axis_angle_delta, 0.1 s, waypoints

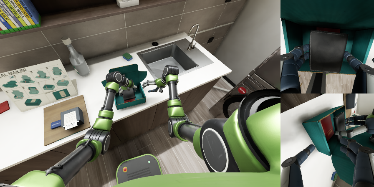R 595 -207 1012, 21 79 -57, 15 55 82, 66, tips 0 -42 146, 12 42 147, -12 41 147. L 607 -60 1000, 14 1 -99, 3 -100 0, 84, tips 0 50 145, 12 -51 147, -12 -51 147. Base. Camera 103 -20 1742, 53 -14 -84, -26 -97 0

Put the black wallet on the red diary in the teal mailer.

right position: 0.0 0.1 0.0; rotation: -0.11 -0.18 -0.98 0.3; gripper: 6.6; thumb: 0.0 -0.1 0.0; index: 0.0 0.0 0.0; middle: 0.0 -0.1 0.0
left position: -0.1 -0.3 -4.4; rotation: 0.04 -0.99 0.09 0.7; gripper: 6.9; thumb: 0.0 -1.4 0.0; index: 0.0 1.6 0.0; middle: 0.0 1.1 0.0
base: 0.0 0.0 0.0
